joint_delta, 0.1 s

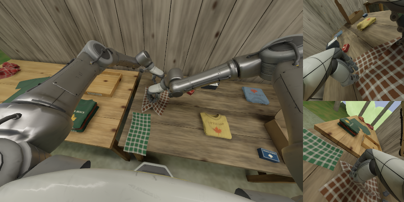R joints 91 37 -106 111 74 -21 14, 547 63 79, 0 0 -100, 7 100 0, 0, tips 18 48 132, 18 63 135, 6 59 134, -11 56 131. L joints 86 28 -125 46 -1 53 79, 733 49 62, -2 -2 -100, 5 100 -2, 12, tips 16 -36 133, 26 -63 137, 6 -64 135, -11 -64 132. Torso joints 721. Base. Head 9 52. Camera 132 12 613, 61 9 -79, 15 -99 0

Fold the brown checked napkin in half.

R500500500500500500500500t504532482i504477490m500491496r500501500 L500504501506498496499505t499503501i500497499m500498500r500498500 B500500500
